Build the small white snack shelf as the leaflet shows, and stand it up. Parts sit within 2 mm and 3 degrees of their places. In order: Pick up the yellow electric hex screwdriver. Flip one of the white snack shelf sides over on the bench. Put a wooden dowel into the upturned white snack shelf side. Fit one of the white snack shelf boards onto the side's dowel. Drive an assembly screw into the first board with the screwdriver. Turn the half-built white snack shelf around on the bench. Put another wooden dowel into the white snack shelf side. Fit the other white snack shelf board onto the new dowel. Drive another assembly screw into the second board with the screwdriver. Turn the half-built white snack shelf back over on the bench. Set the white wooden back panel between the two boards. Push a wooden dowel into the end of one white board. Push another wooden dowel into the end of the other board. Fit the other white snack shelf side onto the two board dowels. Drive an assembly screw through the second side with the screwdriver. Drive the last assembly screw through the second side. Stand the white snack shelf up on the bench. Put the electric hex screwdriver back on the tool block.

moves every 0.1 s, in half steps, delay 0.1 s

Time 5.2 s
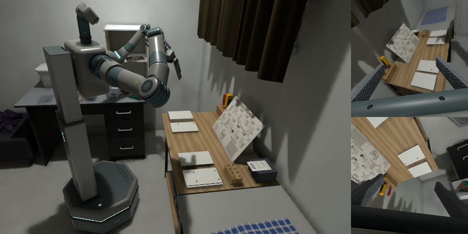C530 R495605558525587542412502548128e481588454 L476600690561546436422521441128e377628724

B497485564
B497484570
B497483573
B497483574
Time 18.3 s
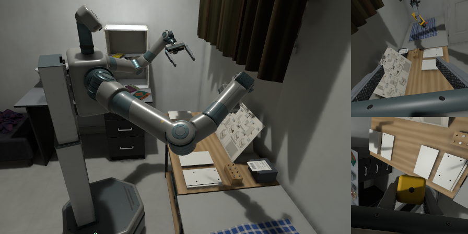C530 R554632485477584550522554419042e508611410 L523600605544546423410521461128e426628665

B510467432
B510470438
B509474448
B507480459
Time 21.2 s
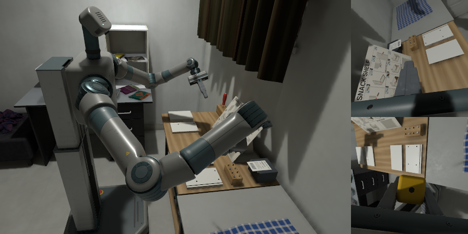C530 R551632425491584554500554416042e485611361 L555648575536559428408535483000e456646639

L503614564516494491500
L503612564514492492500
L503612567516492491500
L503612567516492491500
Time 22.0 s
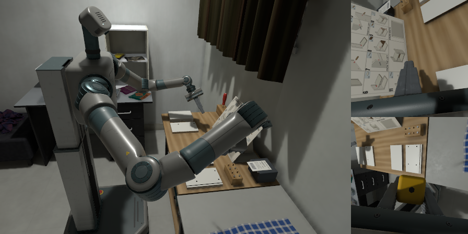C530 R551632425491584554500554416042e485611361 L557689598547568443413547485000e441657640

L503612567516492491500
L502604562514492492500
L501572543511494495500
hold
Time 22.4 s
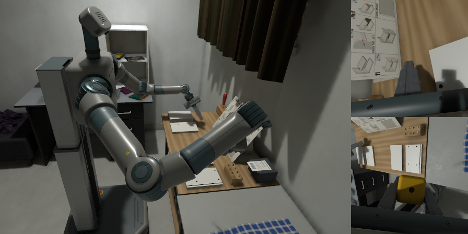C530 R551632425491584554500554416042e485611361 L558710610552570451416553486000e437662638

hold
hold
hold
hold
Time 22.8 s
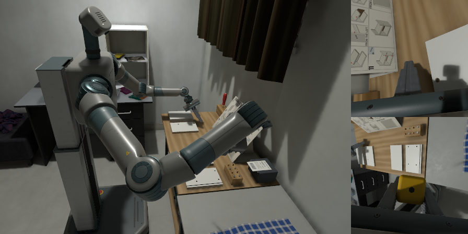C530 R551632425491584554500554416042e485611361 L558714612554571454417554486000e436663637

hold
hold
L497496502
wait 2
L497498500
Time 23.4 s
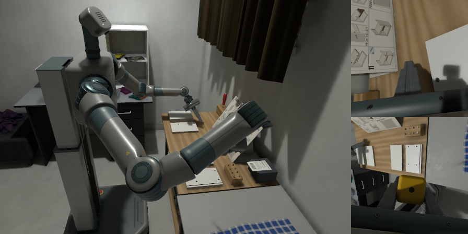C530 R551632425491584554500554416042e485611361 L558714613554571454417554486000e436663637

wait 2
L499526498500502500500
L498552497
L488554494
L474536494
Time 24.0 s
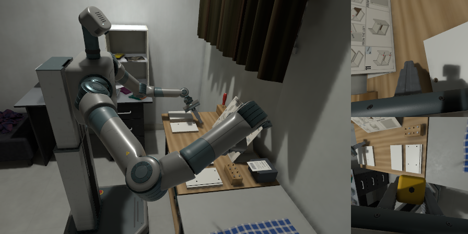C530 R551632425491584554500554416042e485611361 L558718612553571454417554487000e437664636

L457516494
L444504493
L431500490
L423498488
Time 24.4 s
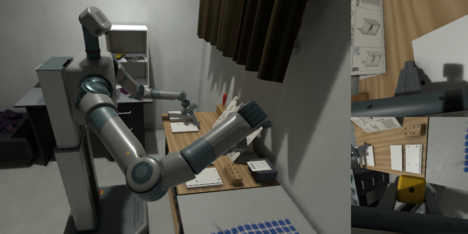C530 R552632425491584554500554416042e485611361 L552723611554571454417554487000e431667636

L416500485
L415500487
L418502487
L420502488
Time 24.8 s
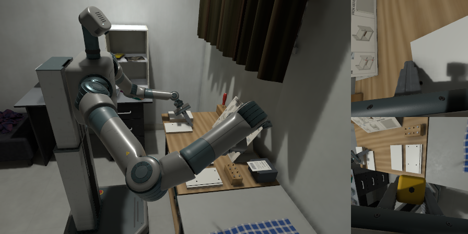C530 R551632425491584554500554416042e485611361 L536723608554571454417555486000e413666641

L434502490
L453502492
L473502497
L492500499
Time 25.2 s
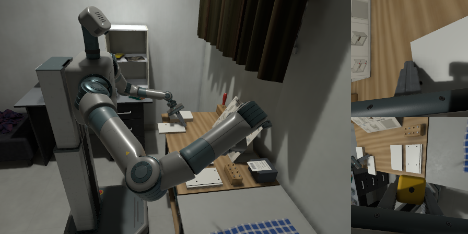C530 R551632425491584554500554416042e485611361 L526723607554571454417555487000e405664644

L511496502
L527486503
L527452503
L517424503e520470525
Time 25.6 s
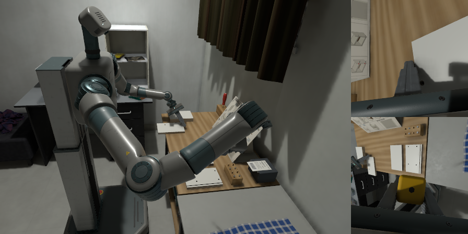C530 R551632425491584554500554416042e485611361 L527722607553571454417554487000e407664643

L504432502
hold
hold
hold
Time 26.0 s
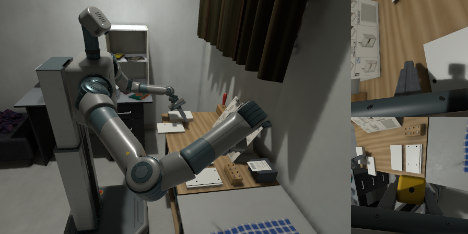C530 R551632425491584554500554416042e485611361 L530712607553571454417554487000e409660647

hold
L482492498515516482540
L468486496530534466500
L454482493541544454500
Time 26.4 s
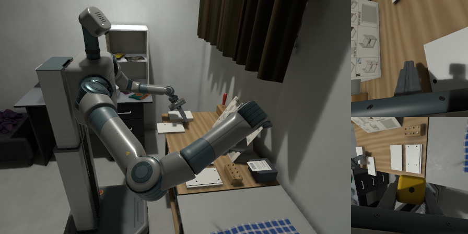C530 R552632425491584554500554416042e485611361 L528711607555570454419559494028e405659648

L451480490544548452500
L449482490544548452500
L449482490545548453500
L447482491545546453500
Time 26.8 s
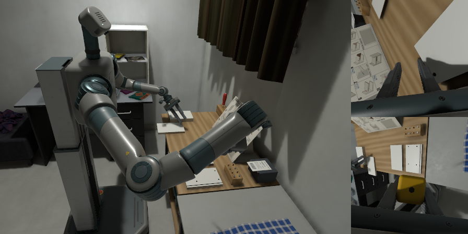C530 R551632425491584554500554416042e485611361 L521709605561566456440575529040e397655651

L444482490547546455500
L440484488547548455500
L439484487548548457500
L439486487549546455500
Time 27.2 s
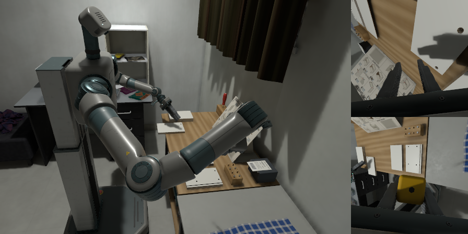C530 R551632425491584554500554416042e485611361 L511706604566561456475573563040e386646656

L436486486549546455500
L435488487549544455500
L435488487549544455500
L432490484551542454500
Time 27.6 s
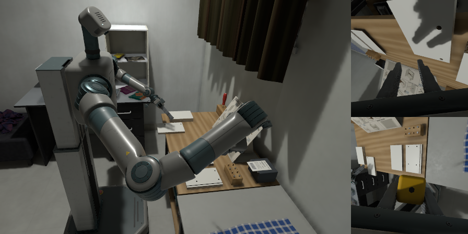C530 R551632425491584554500554416042e485611361 L500703601569556455514551585040e380632661

L431492485551542454500
L430494483551538454500
L432496484551534452500
L432500487553528450500
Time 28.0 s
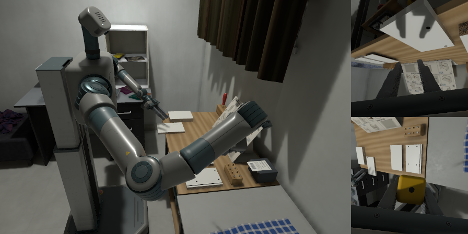C530 R551632425491584554500554416042e485611361 L488702599573550453547514587040e376622663

L433502488554522448500
L435506492555510446500
L441510493554502445500
L446514496554492448500
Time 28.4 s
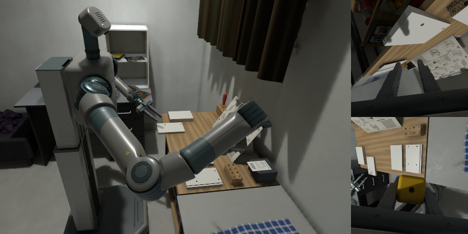C530 R551632425491584554500554416042e485611361 L477703597581541458556469577040e357629654

L453518499554486452500
L458522500555480456500
L465526503558476461500
L470530502562472466500
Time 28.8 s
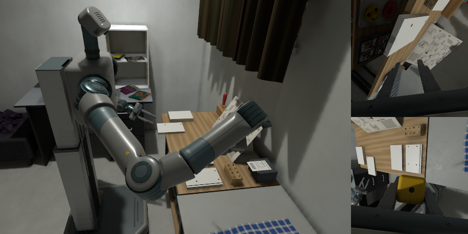C530 R551632425491584554500554416042e486611361 L468706596593526475535430562040e333645627

L475536506567470470500
L480540507569470473500
L486544508570470478500
L496556508560472485500
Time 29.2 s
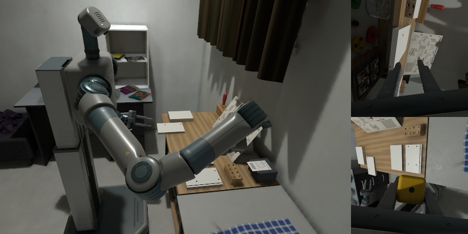C530 R551632425491584554500554416042e486611361 L463712597599511500510406531040e324661591

L512570506545478491500
L519566506525486494500
L513542505510494498500
hold
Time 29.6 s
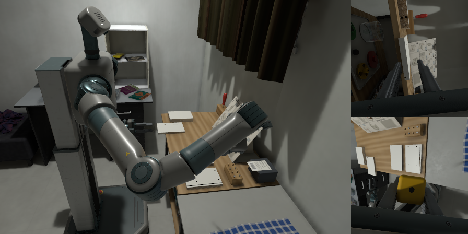C530 R552632425491584554500554416042e486611361 L465723598599501516500400502040e332674568

hold
hold
hold
L526500506500500500500
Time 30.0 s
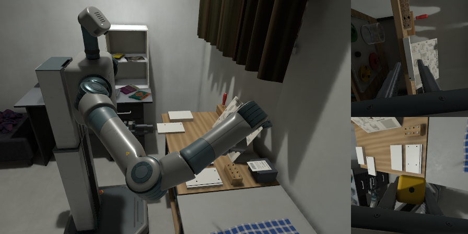C530 R551632425491584554500554416042e486611361 L465725598599500517500400500040e333675567

L551500510
L570500512
L570500512
L567498512
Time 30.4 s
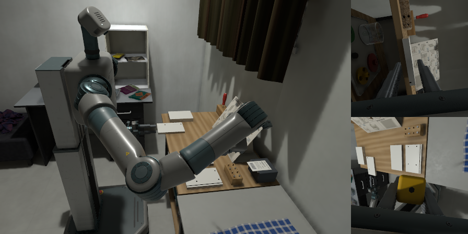C530 R552632425491584554500554416042e486611361 L474725600599500517500400500040e340681569

L561498511
L543498509
hold
hold
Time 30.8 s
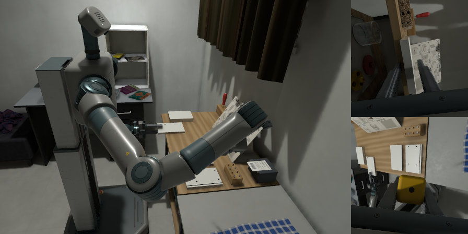C530 R552632425491584554500554416042e486611361 L485725601599500517500400500040e346685570

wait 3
L497500502
L497502502
hold
hold
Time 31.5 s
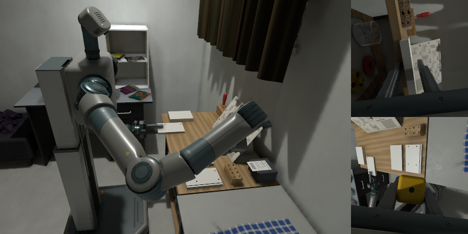C530 R551632425491584554500554416042e486611361 L485726601599500517500400500040e346685571

hold
L498498501500500500460
hold
hold
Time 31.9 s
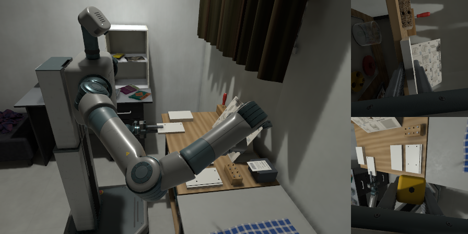C530 R551632425491584554500554416042e486611361 L485725602599500517500400500015e346685571

L498500501
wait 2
L498484501497500500500
L499456498494502499500
L500430493480502492500
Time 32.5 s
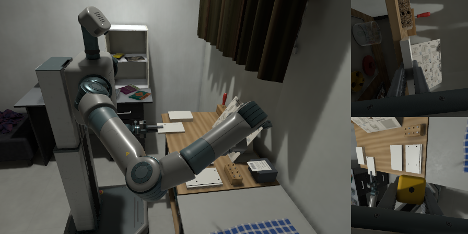C530 R552632425491584554500554416042e486611361 L485725601599501517501400501015e346684571

L501424484457500481500
L503430476438500475500
L503440473429500472500
L503448473424502473500
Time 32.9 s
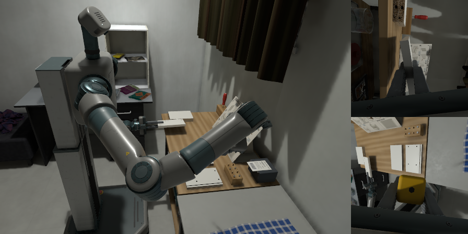C530 R551632425491584554500554416042e486611361 L485711598598495517490406533015e342682571

L503456473424504473500
L503464473424504475500
L503470473425506477500e503500508
L504476475425506477500e503500508
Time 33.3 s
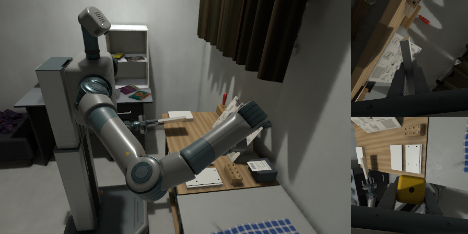C530 R552632425491584554500554416042e486611361 L486705593598490519479430569015e342682570

L504482475426506479500e506502508
L504490475425506480500e507504503
L502494474423506481500e507504503
L502498474423506481500e508506504
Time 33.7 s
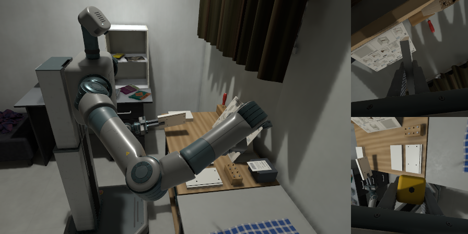C530 R552632425491584554500554416042e486611361 L487702588597487521476472593015e342682570

L502502474425506480500e508506504
L504506475425506480500e511508505
L503510473424506483500e512506504
L503514473424504483500e512506504
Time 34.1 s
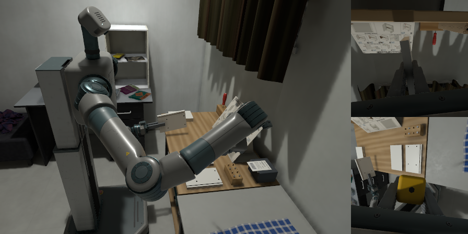C530 R551632425491584554500554416042e486611361 L488703584596487525479522595015e343683570

L503516473424504483500e513508505
L504520475424504483500e516510506
L504522475424504483500e515510507
L503524473424504483500e515510504
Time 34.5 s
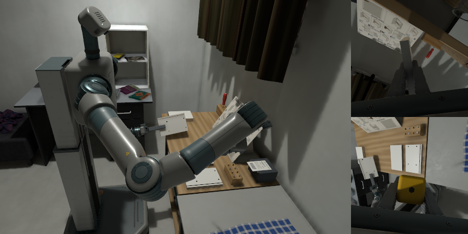C530 R552632425491584554500554416042e486611361 L489707579595490528485566574015e345684570

L503528473424502483500e517510503
L503528473424502483500e518510502
L503530473422500484500e518510502
L503536476429500486500e520510503
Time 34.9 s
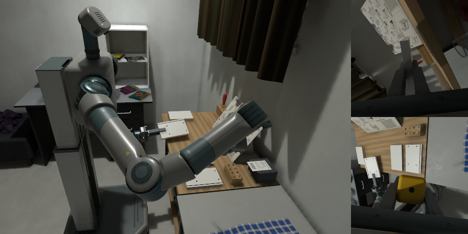C530 R552632425491584554500554416042e486611361 L490712574595495531494594535015e348685570

L502546479442500487500e523512508
L502552486461500490500e528514515
L501554494e529514516
L499542498493500497500e522510514
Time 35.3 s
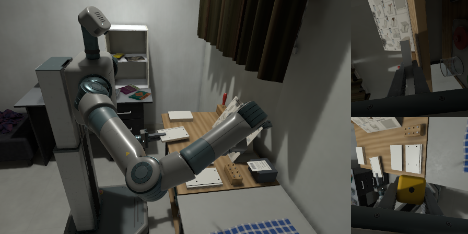C530 R552632425491584554500554416042e486611361 L491722570595500533500600501015e353688572

L498522501e513506508
Le505502504
hold
hold
L498498501500500500535
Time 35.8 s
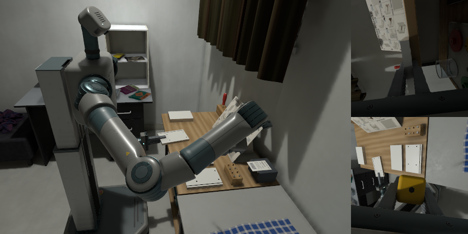C530 R551632425491584554500554416042e486611361 L491725570595500533500600500015e354689573

hold
hold
hold
L478500496
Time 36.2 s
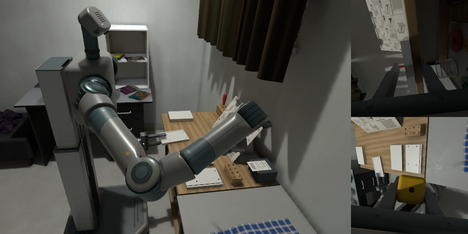C530 R551632425491584554500554416042e486611361 L491725570595500533500600500050e354689572

L445500485
L421492465490506500500
L422476445477516499500
L447456428463530496500
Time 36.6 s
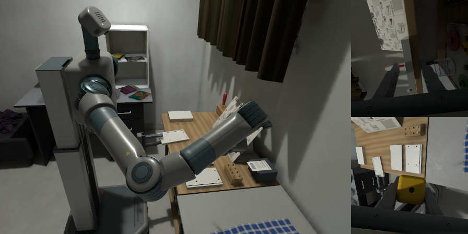C530 R552632425491584554500554416042e486611361 L484725567595501532500600499050e349686573

L476440417451540496500
L507434409444550498500
L534434403443556499500
L559440403447558501500
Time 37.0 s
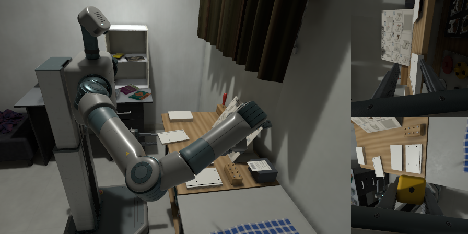C530 R551632425491584554500554416042e486611361 L478716553599505510498596472050e342679584

L578448406453560503500
L589460415462554505500
L590472427471548508500e605540531
L585480440477540509500e578544475
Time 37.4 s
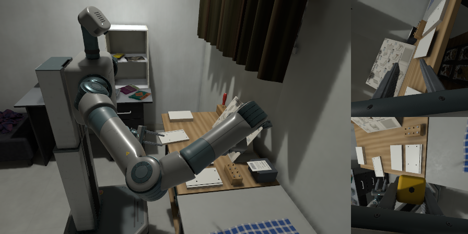C530 R552632425491584554500554416042e486611361 L492706534595504470480582446050e360685599

L568480454485530506500e546540441
L550488470489520505500e527532430
L536496482495514506500e524524447
L532498487497510507500e528520460
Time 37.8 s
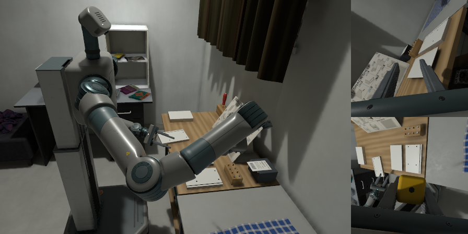C530 R552632425491584554500554416042e486611361 L503704526589504454467576444050e366690592

L532500487497510507500e533518470
L531498485496510505500e536518475
L536496482495510506500e543518474
L561496472494516512500e574526463
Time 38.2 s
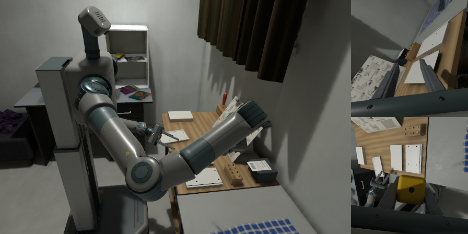C530 R552632425491584554500554416042e486611361 L510704524585507448461573445050e372693586

L590496461493522517500e613532455
L611500453493524525500e644532455
L618500452495522528500e658522460
L616500453497518534500
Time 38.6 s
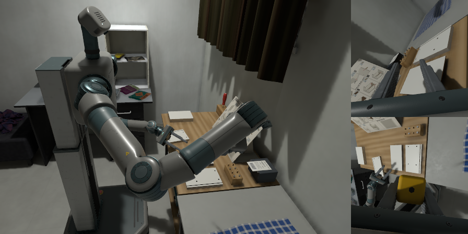C530 R551632425492584554500554416042e485611361 L524703517578512438448566447050e389698580

L615502455500516534500
L615502458500514539500
L617502457503510542500
L617500457505506545500
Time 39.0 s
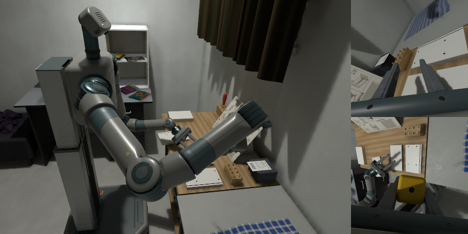C530 R552632425491584554500554416042e485611361 L546704508566526430429553453050e418699573

L614500457507502549500
L613500455511498554500
L610498454513494560500
L601494456514490561500
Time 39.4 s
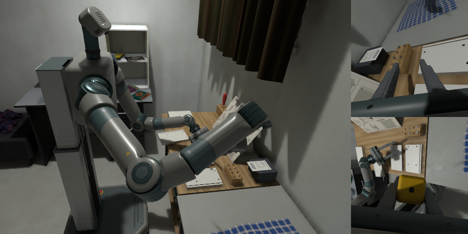C530 R552632425491584554500554416042e485611361 L567705500553546429415530456050e449690565

L592492460514488558500
L567492470513488547500
hold
L508496497
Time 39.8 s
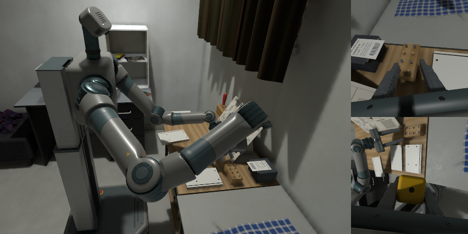C530 R552632425491584554500554416042e485611361 L585704492535569437412501452050e480667554

L497498502501498502500
hold
L498498501
hold
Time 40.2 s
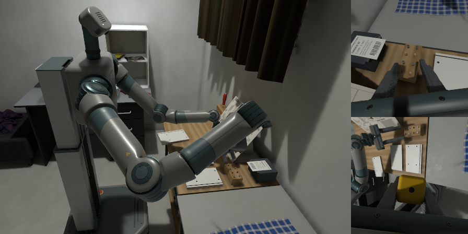C530 R551632425491584554500554416042e485611361 L586704492534571438413499451050e480666554

L498506501502500499469
L500524500500500497500
L500538500
L500542500
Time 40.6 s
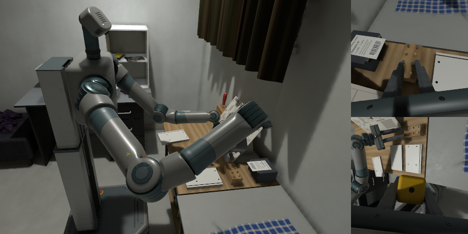C530 R552632425491584554500554416042e485611361 L586706491535571439413500451019e480667553

L498532501
hold
hold
L497498502
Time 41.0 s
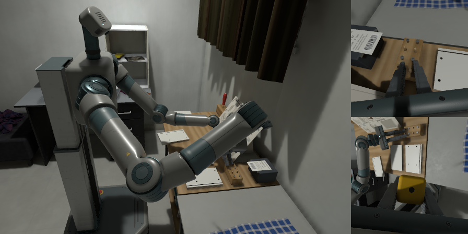C530 R552632425491584554500554416042e485611361 L586713491535571438413500451019e479667553

hold
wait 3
L497494500
hold
hold
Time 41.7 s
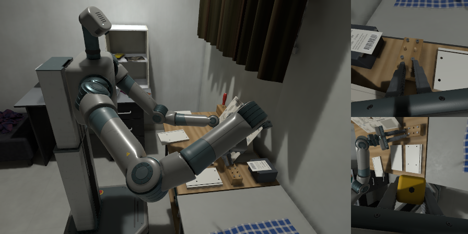C530 R552632425491584554500554416042e485611361 L586713491535571439413500451019e479667553

L497496502
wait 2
L498498501500500500480
hold
L498496501
